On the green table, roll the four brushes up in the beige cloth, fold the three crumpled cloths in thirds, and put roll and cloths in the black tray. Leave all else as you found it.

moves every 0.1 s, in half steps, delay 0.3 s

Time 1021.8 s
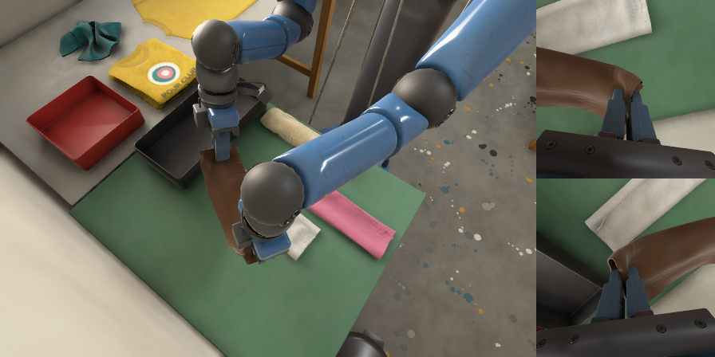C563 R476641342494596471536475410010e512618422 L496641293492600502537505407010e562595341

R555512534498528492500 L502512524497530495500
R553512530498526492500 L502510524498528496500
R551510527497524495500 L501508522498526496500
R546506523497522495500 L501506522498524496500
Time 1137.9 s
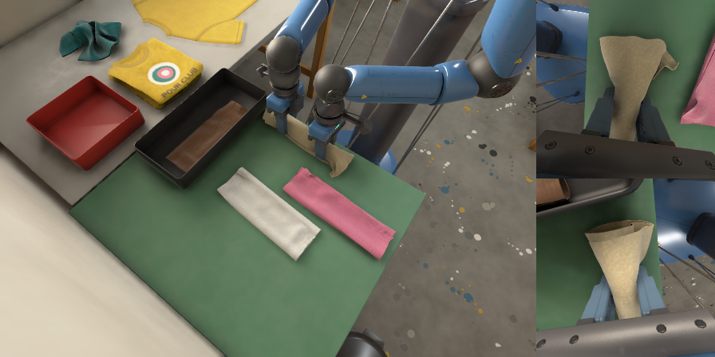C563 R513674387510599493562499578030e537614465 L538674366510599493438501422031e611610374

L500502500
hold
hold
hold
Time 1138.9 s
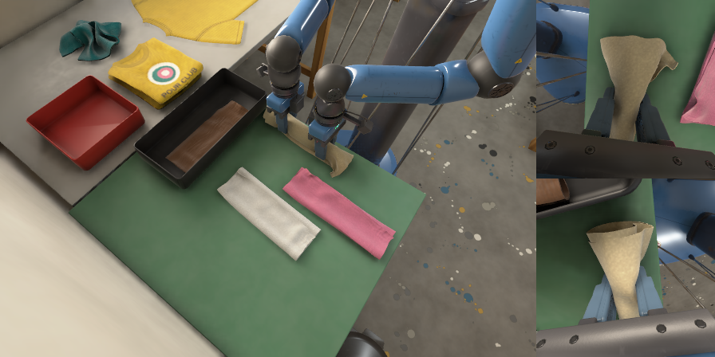C563 R513674387510599493562499578028e537614465 L538674366510599493438501422031e611610374

R498484499 L497484498500500500497
R496480495 L496480495
R496476492 L494476491
R494474491 L494474491
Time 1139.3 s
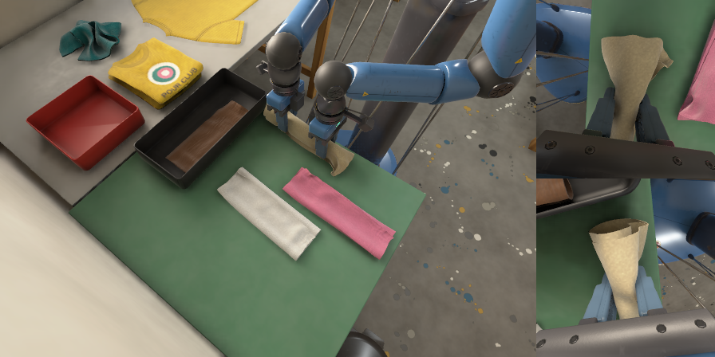C563 R512671387510599493562500578027e537614465 L538671366510599493438501422030e611610374

R494476491 L494476491500500500497
R497482493 L496482492
R498490496 L498490496500500500497
hold
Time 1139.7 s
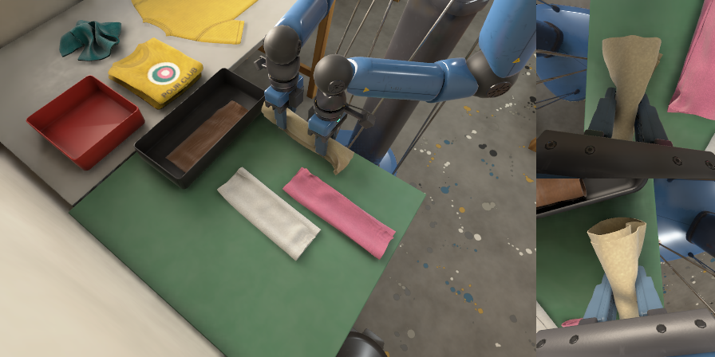C563 R511666385510599493562500578027e536614463 L536666364510599493438501421027e610611374

hold
hold
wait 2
R495484497500502500500 L493486493499502502500
R489468491497506501500 L484468485497506501500
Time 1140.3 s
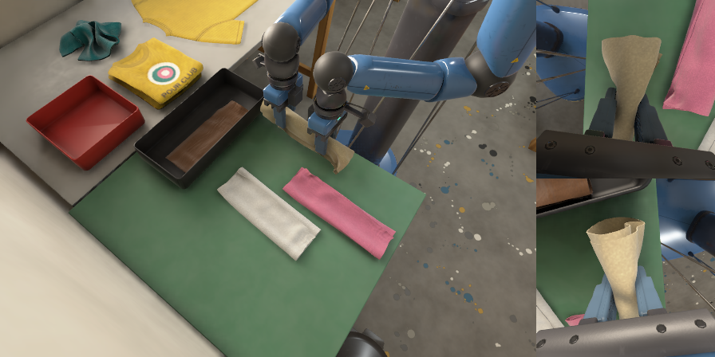C563 R511664384510599493562500578027e536614462 L536664364510599493438501422027e609611375

R486456486496510502500 L477456477496510502500
R481450485498512503500 L472452474498512503500
R479452484498514503500 L468454472498514503500
R480460487497516501500 L467460473497516501500
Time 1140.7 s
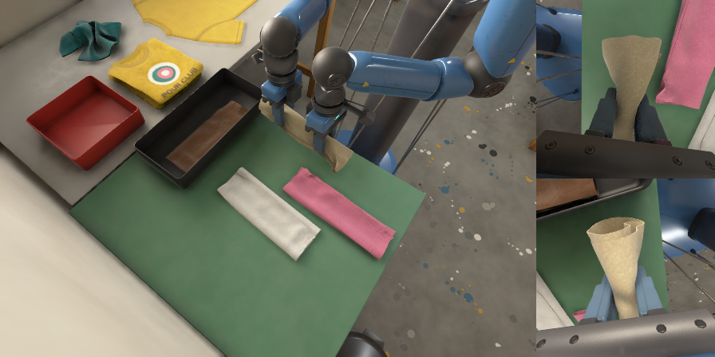C563 R509660383509599491565501576027e535613461 L534660361509599491435499424027e608611375

R484472492497516501500 L468472479497516501500
R486484496499516502500 L471484483499516502500
R487492498500516500500 L471490486500518500500
R486494503501518498500 L469492489501518498500
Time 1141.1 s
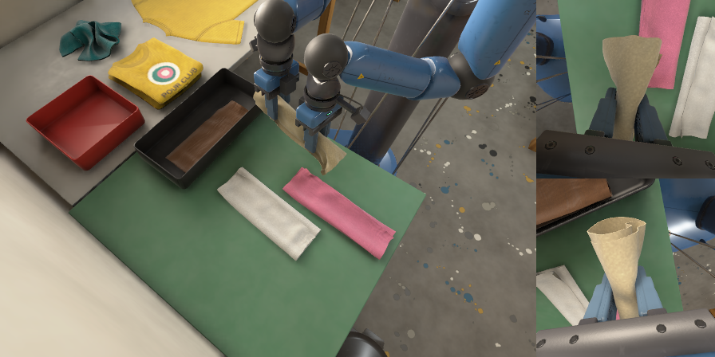C563 R505650380506599489573503568027e533613457 L527650356506599489427497432027e600613375

R487494506501520498500 L468494491501518498500
R487494506501520498500 L465494491500520500500
R486494507501522498500 L463494495500522500500
R484494509500522500500 L462496496500522500500
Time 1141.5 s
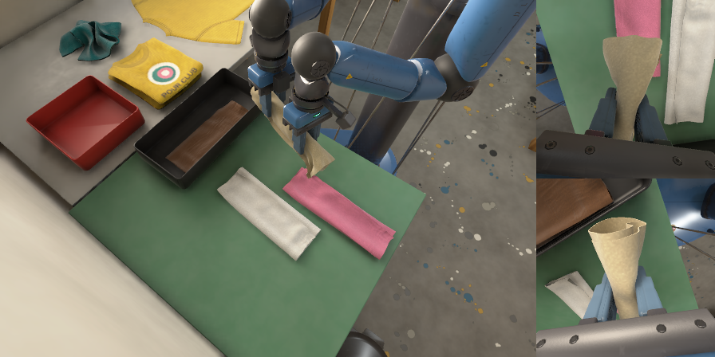C563 R502649380505599488582503557027e532613456 L520648353505599488418497443027e593614374

R483496511500522500500 L461496498501524498500
R483496511501524498500 L458496498501524498500
R483496511501524498500 L457496500500524500500
R483496511501524498500 L457496503500524500500
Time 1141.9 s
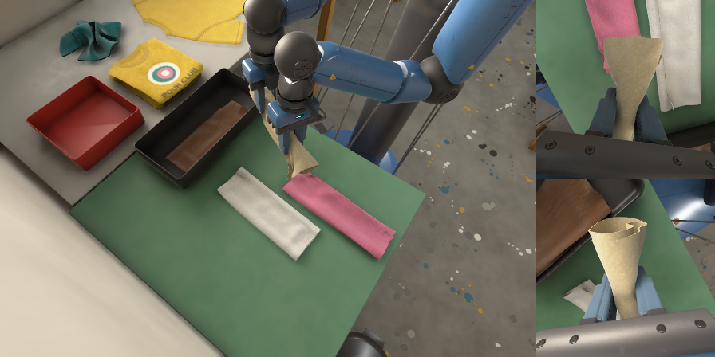C563 R498647381503599488591502542027e532613456 L512648352503599488409498458027e586614373

R484496513501524498500 L456496505499524497500
R484498513500524500500 L456496505500524500500
R483498511500522500500 L456498505500524500500
R483498511500522500500 L457500507500522500500
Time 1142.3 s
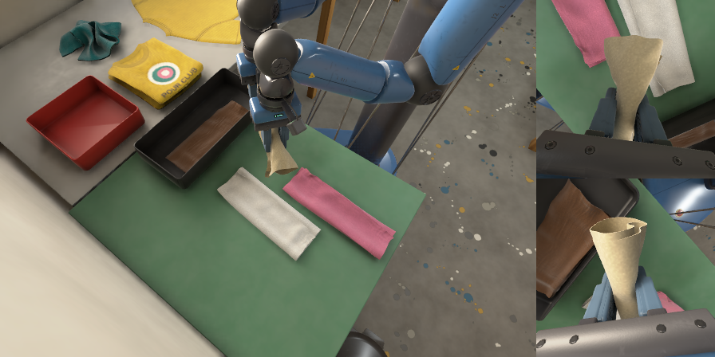C563 R494647383502599488597500524027e531613456 L502647352502599488403499475027e577614371

R483500511500524500500 L454500508500522500500
R482500509500524500500 L453498510500524500500
R478500512500524500500 L449500512500524500500
R475502512498524499500 L445502514500526500500
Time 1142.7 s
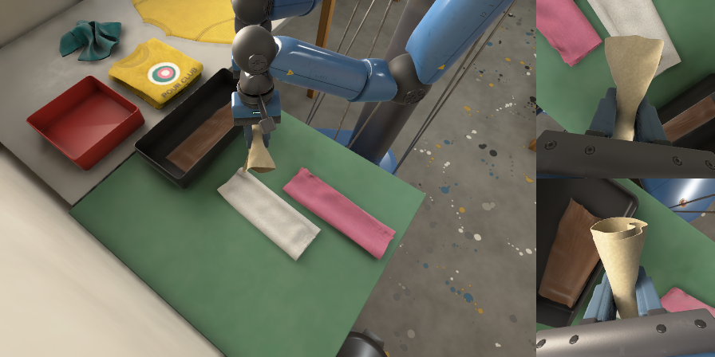C563 R491646386500599488600500506027e531613457 L492647353501599488400500493027e569612370

R474504514500526500500 L441502516499528502500
R471502515500528500500 L439502520501528503500
R468502515500528500500 L437502523502528501500
R468504515500528500500 L437502523500528500497
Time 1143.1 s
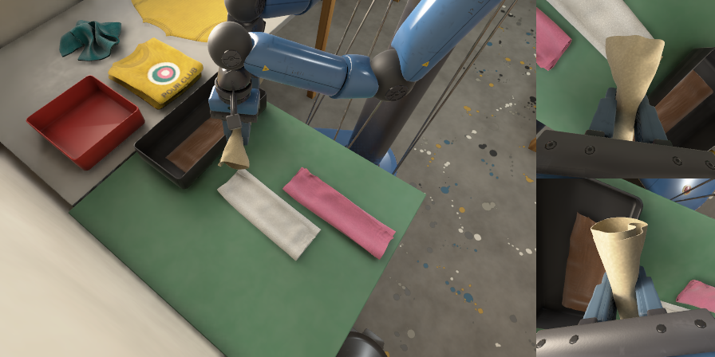C563 R485647388498599488599500487027e531613457 L481647356499599487401501514027e559610370

R470504513500528500500 L439502524500528500500
R470504513500526500500 L440504525501526503500
R471502512500524500500 L446504524501524503500
R472502510500522500500 L452502521500522500500
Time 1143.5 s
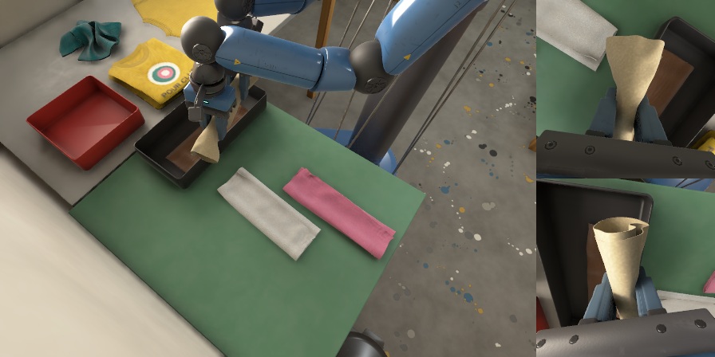C563 R479648391496599489594500465027e529613458 L467648361496599488406501535026e549606371

R477502509500518500500 L458502520500518500500
R480502508499516502500 L465502517499516502500
R485502504499512502500 L472500513499512502500
R491500503500508500500 L482500509502508501500
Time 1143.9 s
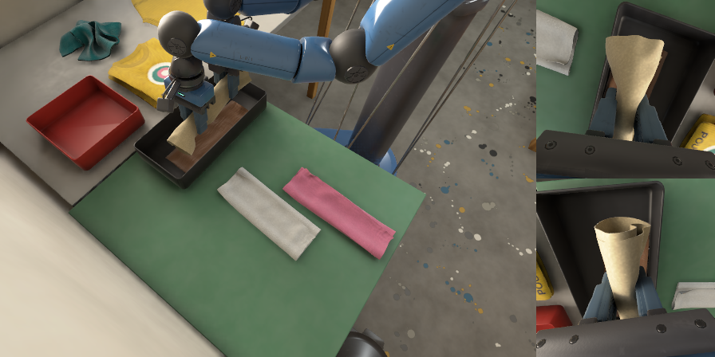C563 R472649394494599490586500449027e527612457 L455649366494599489414500551026e539601372

hold
hold
hold
hold
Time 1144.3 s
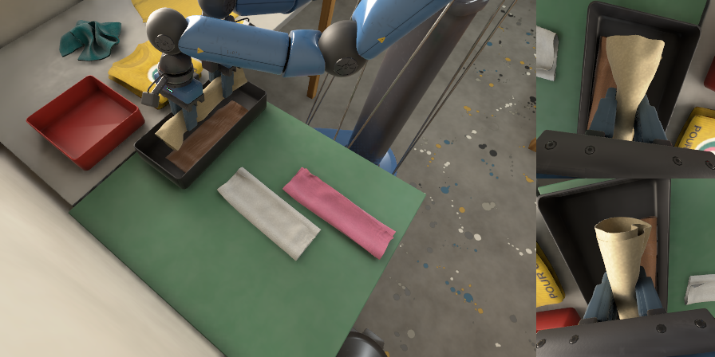C563 R469649395493599490581500442027e526612457 L450649369493599490419500558026e534598373

hold
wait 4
R500502500 L500500500
R499510502 L499508502
R499518502 L499518502
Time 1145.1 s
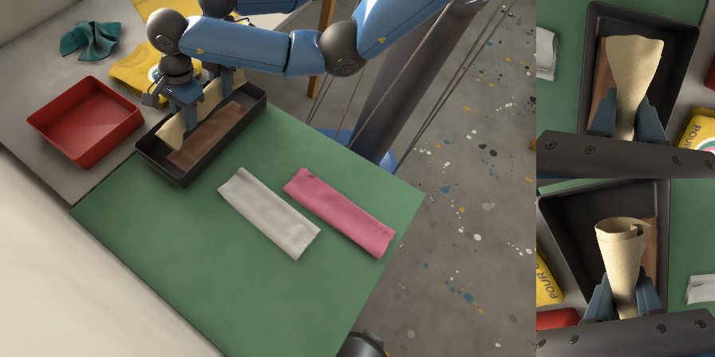C563 R469649395493599490582500442027e526612456 L450649369493599490419500558026e534598373

R499528502 L499528502
R499534502500500500497 L497534501
R498534503 L496536502
R498534503 L495534504
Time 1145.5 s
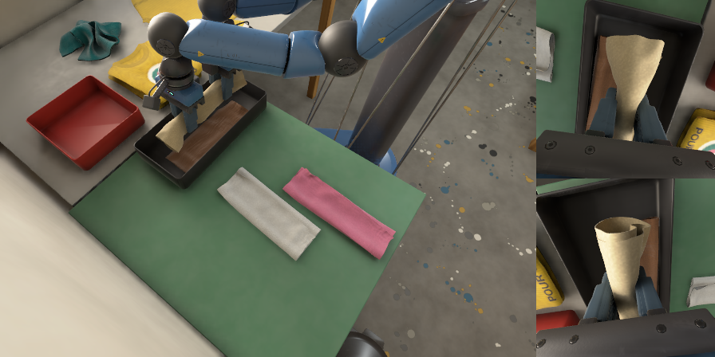C563 R469652395493599490582500442027e527612457 L450652369493599490419500558026e534598373

R498532503 L495530504
R495526504 L495526504
R493522507 L491522506
R490520508 L490520508
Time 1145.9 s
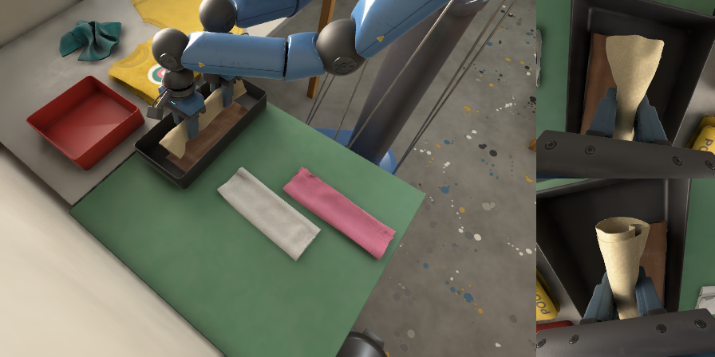C563 R468660396493599490581500442027e528612458 L449660369493599490419500558026e533597374

R489518509 L487518508
R487516508 L486516510
R487514508 L487514508
R489512509 L490512508
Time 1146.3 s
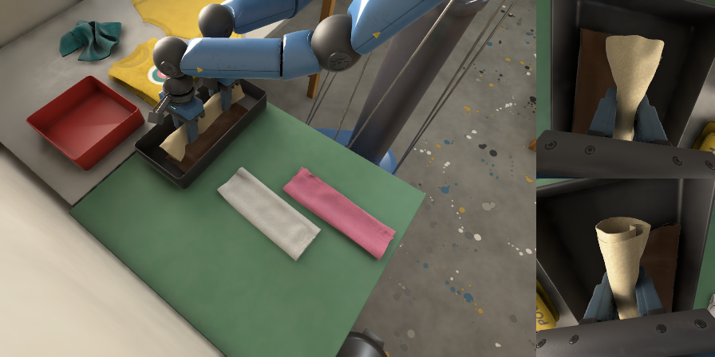C563 R466665397493599490581500442027e528613458 L447666371493599490419500558026e531595374

R489510509 L489510509
R489508509 L489508509
R489508509 L487508508
R489508509 L487508508
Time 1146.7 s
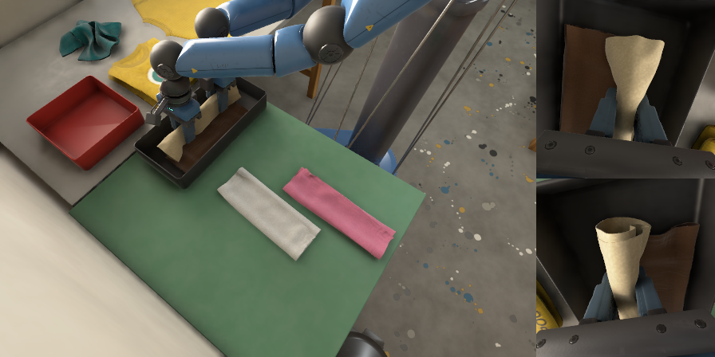C563 R463669399493599490582500442027e527612459 L444669373493599490419500558026e527592375

R490506508 L487506508
R491506506 L490504508
R494504506 L494504506
R495502504 L495502504
